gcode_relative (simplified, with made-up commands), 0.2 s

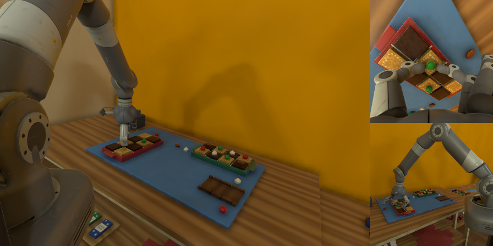R 655 -61 48, 7 0 -100, 99 9 7, 25, tips 0 -26 158, 30 119 162, 0 23 160, -30 118 162. Base. Camera -200 -232 437, 94 -10 -32, -8 -99 9

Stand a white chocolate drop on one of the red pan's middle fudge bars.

G91 G1 X0.4 Y-3.1 Z11.9 A0.0 B0.0 C0.0 S30.3
M100 (thumb) 0.0 -2.2 -0.1
M100 (index) 0.0 3.6 -2.8
M100 (middle) 0.0 3.2 0.2
M100 (ring) 0.0 4.1 -2.1
